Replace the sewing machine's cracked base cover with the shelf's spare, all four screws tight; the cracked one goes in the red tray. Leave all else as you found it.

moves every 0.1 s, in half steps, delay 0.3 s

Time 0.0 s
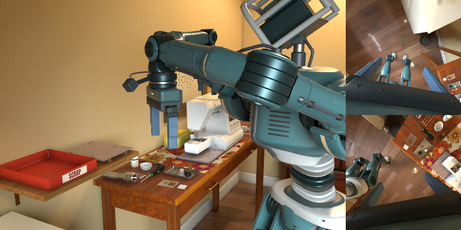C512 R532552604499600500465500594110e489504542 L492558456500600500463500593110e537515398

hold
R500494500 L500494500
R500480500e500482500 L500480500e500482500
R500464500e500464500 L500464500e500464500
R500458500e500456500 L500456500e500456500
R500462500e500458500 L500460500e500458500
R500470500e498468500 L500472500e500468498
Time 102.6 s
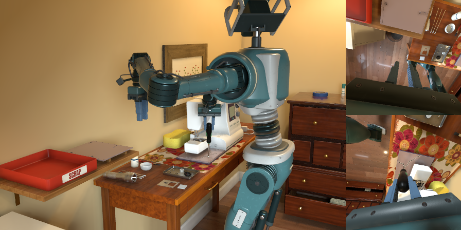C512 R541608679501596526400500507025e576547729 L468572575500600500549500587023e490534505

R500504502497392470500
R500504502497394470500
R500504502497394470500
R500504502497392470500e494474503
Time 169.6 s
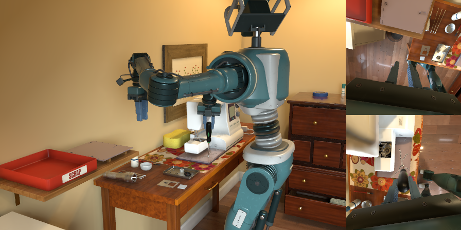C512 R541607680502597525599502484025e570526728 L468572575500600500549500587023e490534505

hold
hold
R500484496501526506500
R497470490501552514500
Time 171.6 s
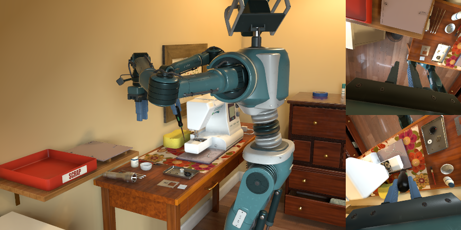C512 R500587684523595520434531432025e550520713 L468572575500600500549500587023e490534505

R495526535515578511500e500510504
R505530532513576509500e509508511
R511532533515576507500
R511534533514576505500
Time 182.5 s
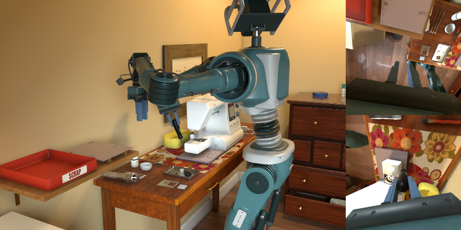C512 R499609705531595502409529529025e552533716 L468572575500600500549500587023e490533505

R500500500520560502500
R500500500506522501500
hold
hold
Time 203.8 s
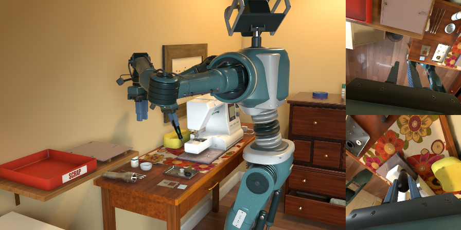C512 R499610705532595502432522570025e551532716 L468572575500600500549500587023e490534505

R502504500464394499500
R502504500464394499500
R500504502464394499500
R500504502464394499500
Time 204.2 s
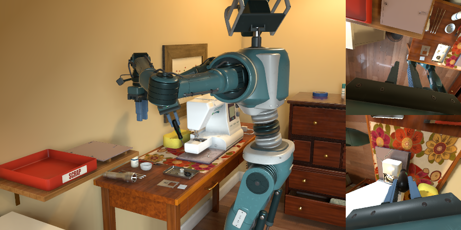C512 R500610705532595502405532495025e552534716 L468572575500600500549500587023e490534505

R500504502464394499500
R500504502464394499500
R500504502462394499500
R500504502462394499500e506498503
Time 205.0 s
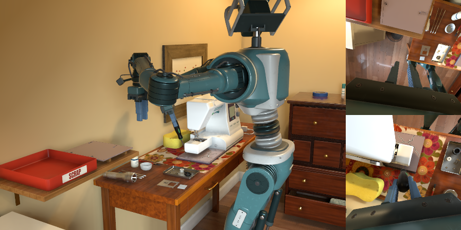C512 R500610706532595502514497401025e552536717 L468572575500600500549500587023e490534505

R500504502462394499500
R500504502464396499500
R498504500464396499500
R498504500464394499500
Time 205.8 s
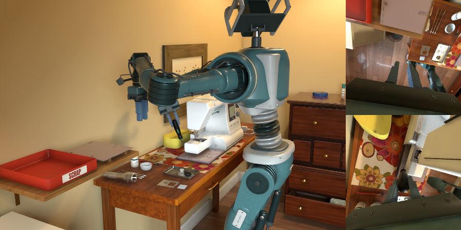C512 R499610706532595502594468513025e553538717 L468572575500600500549500587023e490534505

R498504500464396499500
R498504500464396499500
R500504500466402499500
R500500500478438502500
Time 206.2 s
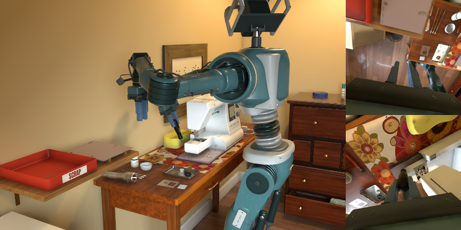C512 R499610706532595502546483587025e553540717 L468572575500600500549500587023e490534505

R500496500494484503500e502490504
R498496500514540503500
R498496500528582501500
R500498502534600503500
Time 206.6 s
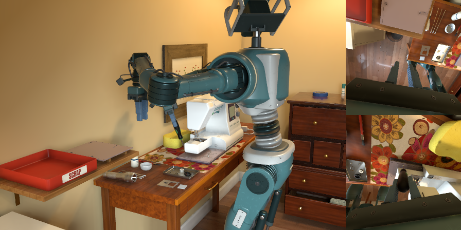C512 R499610706532595501503497600025e553539717 L468572575500600500549500587023e490534505

R500498502534604503500
R502500502534604503500
R502500500536604501500
R502498500536604501500
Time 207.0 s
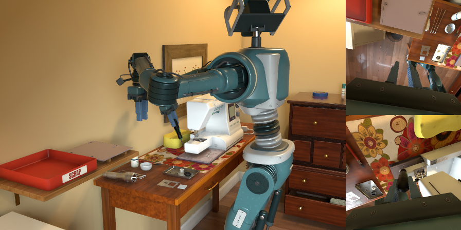C512 R499609706531595502565477572025e553538717 L468572575500600500549500587023e490534505

R500498500534604501500
R500500500534604503500
R502500500536604503500e498490500
R502498500536604501500
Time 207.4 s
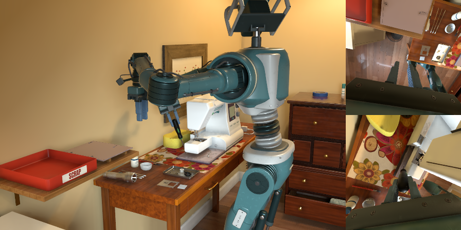C512 R499609706532595502595468498025e553538717 L468572575500600500549500587023e490534505

R502500498534604501500
R500500498534604503500
R500498500536604503500
R500498500536604503500
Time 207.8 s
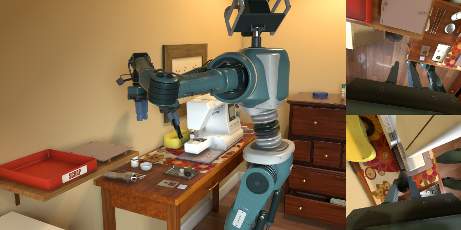C512 R500609706532595501563480425025e553537717 L468572575500600500549500587023e490534505

R500500498536604503500
R502500498534604501500e498488498
R500500498534604501500
R500500500536604501500
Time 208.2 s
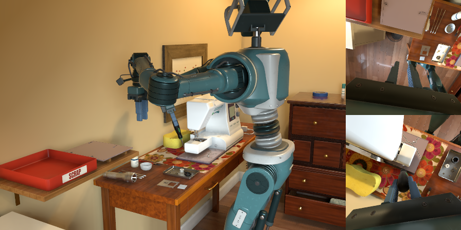C512 R500609706531595502490505401025e553536717 L468572575500600500549500587023e490534505

R500500500536604503500
R500498500536604503500
R500500500534604501500
R498500498534604501500
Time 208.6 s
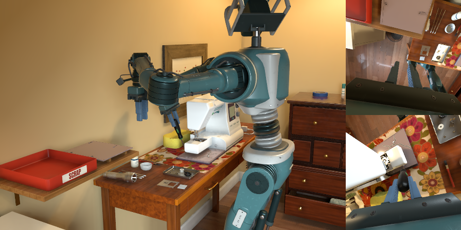C512 R500609705532595502430525433025e552534717 L468572575500600500549500587023e490533505

R498500500536604503500
R500500500536604503500
R500500500534604501500
R498500500534604501500
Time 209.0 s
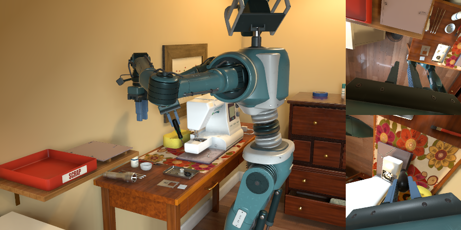C512 R499609705532595502405531509025e552533716 L468572575500600500549500587023e490533505

R498500500534598501500e496486496 Le498500500
R502502500522560502500
R502506500506522501500
R502506500500504500500
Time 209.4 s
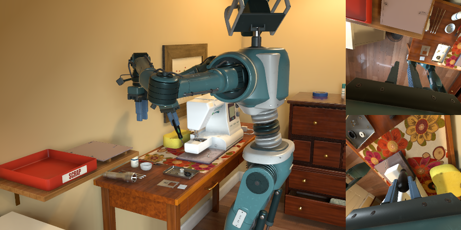C512 R499609706532595502449516584025e551531716 L468572575500600500549500587023e490533505

hold
hold
hold
R500504500484456499500
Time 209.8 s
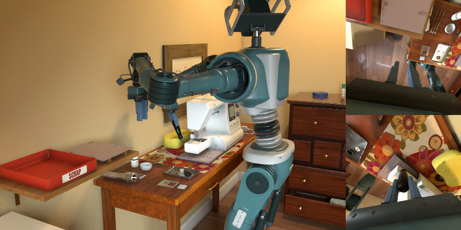C512 R499610705532595502457513589025e551531716 L468572575500600500549500587023e490533505

R500504500470412499500
R500504500464396499500
R500504500464394499500
R500504500464394499500
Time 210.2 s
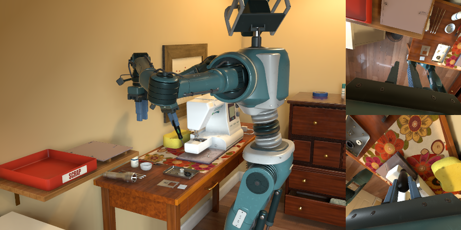C512 R499610705532595502439519577025e551531715 L468572575500600500549500587023e490533505

R502504500464394499500
R502504502464394499500
R502504502464394499500
R500504502464394499500
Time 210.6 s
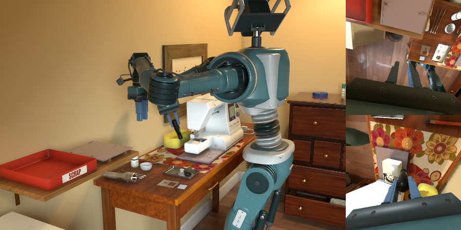C512 R499610705532595502405532505025e551533716 L468572575500600500549500587023e491533505

R500504502464394499500
R500504502464396499500
R500504502464396499500
R500504502464394499500
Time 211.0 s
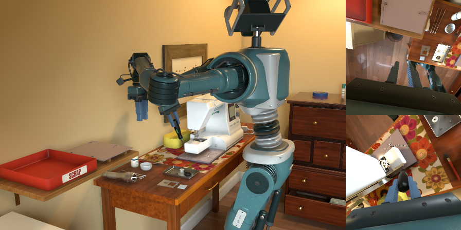C512 R500610705532595502441522423025e552535716 L468572575500600500549500587023e491533505

R500504502464394499500
R500504502464396499500e506500503
R500504502464396499500
R500504502464394499500
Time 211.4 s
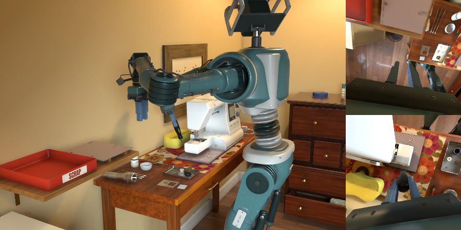C512 R500610706532595502514497401025e553537717 L468572575500600500549500587023e491533505

R500504502464396499500
R498504502464396499500
R498504502464396499500
R498504500464394499500
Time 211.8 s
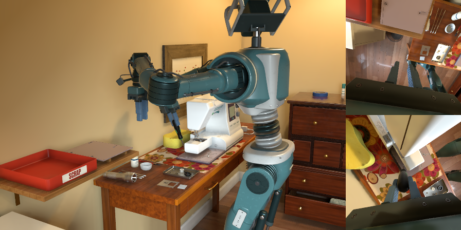C512 R500610706532595502579474444025e553537717 L468572575500600500549500587023e490533505

R498504500464396499500
R498504500464396499500
R500504500464396499500
R500504500464396501500
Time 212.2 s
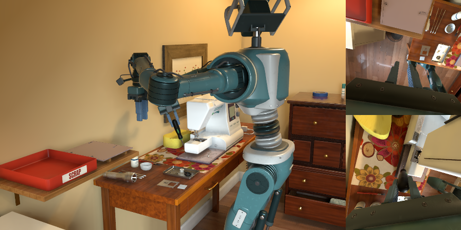C512 R499610706532595502592468523025e553539717 L468572575500600500549500587023e490533505

R500504500464396501500
R498504500464396499500e500498500
R498504500468402499500
R498500500480440500500
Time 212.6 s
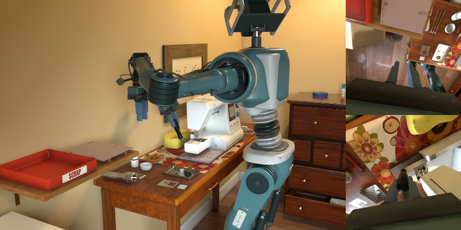C512 R499610706532595502546483587025e553540717 L468572575500600500549500587023e490533505

R500496500496486502500
R500496502514540503500
R498496502528582501500
R500498500534600503500
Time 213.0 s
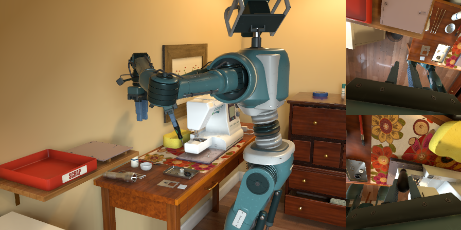C512 R499610706532595502503497600025e553539717 L468572575500600500549500587023e490534505

R500498500536604503500
R500498502536604503500
R502500500534604501500
R502500500534604501500
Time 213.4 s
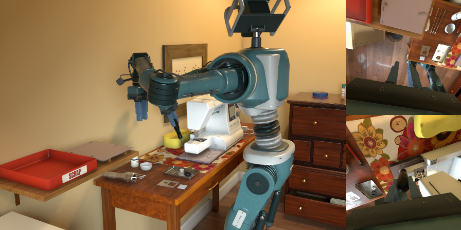C512 R499609706531595502565477572025e553538717 L468572575500600500549500587023e490534505

R502500500534604501500e496490498
R500498500536604503500
R500498500536604503500
R502500500534604503500
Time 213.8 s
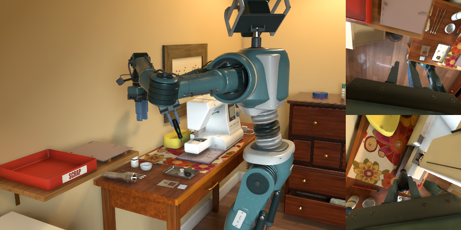C512 R499609706532595501594468508025e553538717 L468572575500600500549500587023e490534505

R502500500534604503500
R502498498536604501500
R500500498536604501500
R500500498536604503500
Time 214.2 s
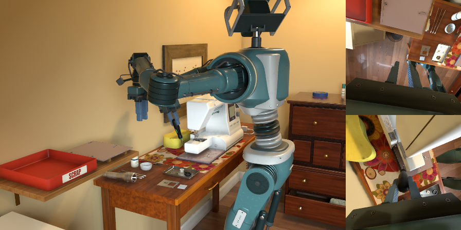C512 R500609706531595501563481425025e553536718 L468572575500600500549500587023e490534505

R500500500534604503500
R500500500534604503500
R500500498534604501500
R500500498536604501500e498486496
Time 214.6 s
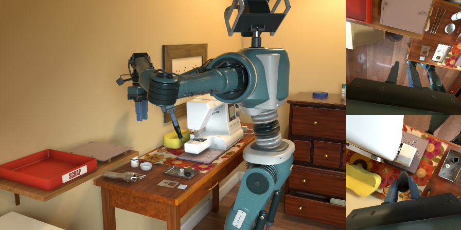C512 R500609706531595502500502400025e553536717 L468572575500600500549500587023e490534505

R500500500536604501500
R500498498536604503500
R500500500536604503500
R498498500534604503500
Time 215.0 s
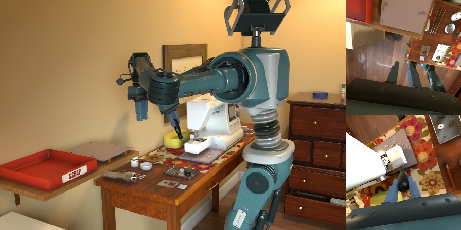C512 R500609706531595502430524433025e553534717 L468572575500600500549500587023e490533505

R498500500534604501500
R500500500534604501500
R500500500536604501500
R500500500536604503500
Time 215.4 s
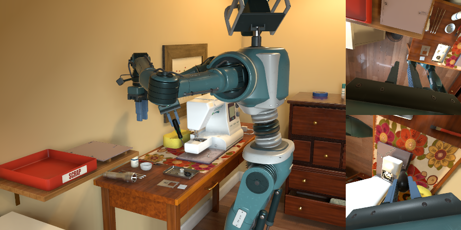C512 R499609705531595502407531519025e552533716 L468572575500600500549500587023e491533505

R498500500532596503500
R500502500520560500500
R502506500506522499500
hold
